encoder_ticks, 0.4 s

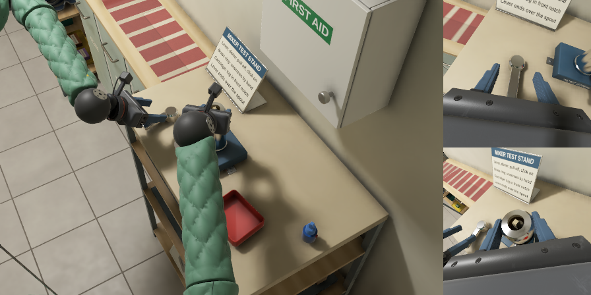R joints 82 20 -83 106 -121 46 31, 755 253 158, 37 73 -57, 89 -45 0, 55. L joints 83 75 -98 144 25 -90 -81, 604 377 64, 71 34 -62, 43 -90 0, 64. Torso joints 608. Base. Camera 605 -571 1090, 12 60 -79, 98 -21 -1
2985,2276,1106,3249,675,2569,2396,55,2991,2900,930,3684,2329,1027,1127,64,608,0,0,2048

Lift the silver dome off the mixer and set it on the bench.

3025,2275,1115,3248,717,2581,2395,45,2993,2901,932,3685,2333,1026,1126,64,605,0,0,2048
